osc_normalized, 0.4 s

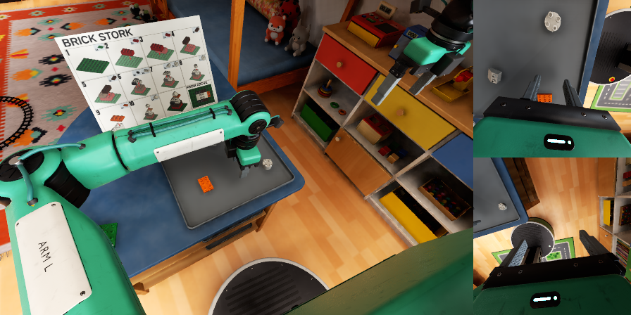R 422 -331 306, 0 0 -100, 0 -100 0, 110. L 484 15 82, 1 0 -100, -100 7 -1, 48. Base. Camera 199 184 607, 49 -27 -83, -37 -92 8

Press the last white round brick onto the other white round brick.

[0.001, -0.002, -0.001, 0.000, 0.000, 0.000, -1.00, 0.053, -0.514, -0.086, 0.005, -0.006, 0.038, 0.13, 0.000, 0.000, 0.000]
